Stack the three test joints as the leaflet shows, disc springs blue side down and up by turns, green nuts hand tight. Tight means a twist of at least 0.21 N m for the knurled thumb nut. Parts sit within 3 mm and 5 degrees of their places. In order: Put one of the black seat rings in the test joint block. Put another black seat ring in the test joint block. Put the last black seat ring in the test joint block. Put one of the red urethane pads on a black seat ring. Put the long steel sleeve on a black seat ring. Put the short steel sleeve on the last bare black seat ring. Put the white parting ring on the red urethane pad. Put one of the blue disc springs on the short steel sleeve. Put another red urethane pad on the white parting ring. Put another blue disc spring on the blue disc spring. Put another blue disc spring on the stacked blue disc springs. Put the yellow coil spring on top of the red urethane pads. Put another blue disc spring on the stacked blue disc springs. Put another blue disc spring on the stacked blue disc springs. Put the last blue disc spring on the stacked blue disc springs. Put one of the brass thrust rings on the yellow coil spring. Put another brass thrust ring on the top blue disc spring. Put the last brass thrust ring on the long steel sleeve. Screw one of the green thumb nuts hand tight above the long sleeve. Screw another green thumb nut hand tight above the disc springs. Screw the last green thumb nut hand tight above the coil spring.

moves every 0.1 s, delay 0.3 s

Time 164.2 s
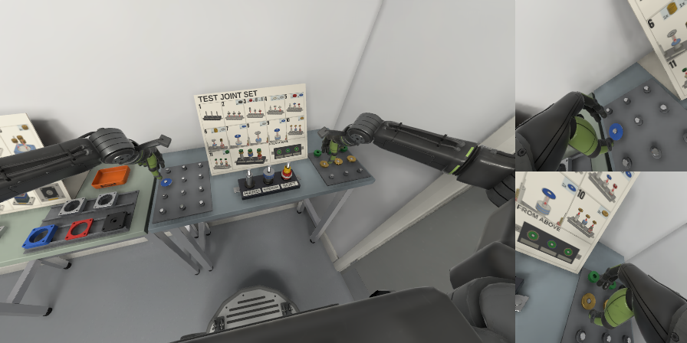C548 R569614372500600500502500600046t515516624i523577625m506578625r490540566l479539560e616557287 L412610349500600500533500406033t515481624i524434626m506434625r490460564l479461558e376548264 E490548

Lt500495500i500506500m500505500
Lt500495500i500506500m500505500
Lt500495500i500506500m500505500
Lt500494500i500506500m500505500
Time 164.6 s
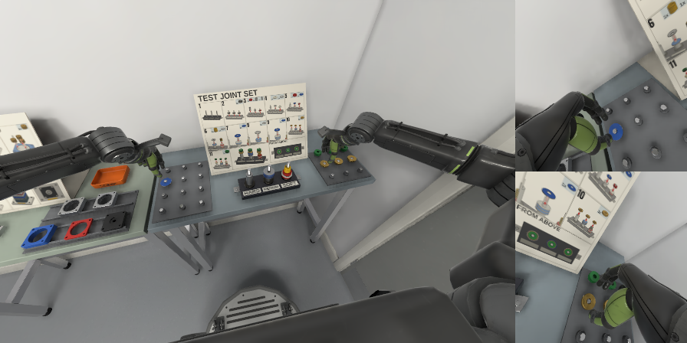C548 R569614372500600500502500600046t515516624i523577625m506578625r490540566l479539560e617557287 L413610349500600500533500406021t515475624i524440626m506440625r490460566l479461560e376548264 E490548

Lt500494500i500505500m500505500
Lt500494500m500505500
Lt500494500
Lt499504500i500489500m500488500
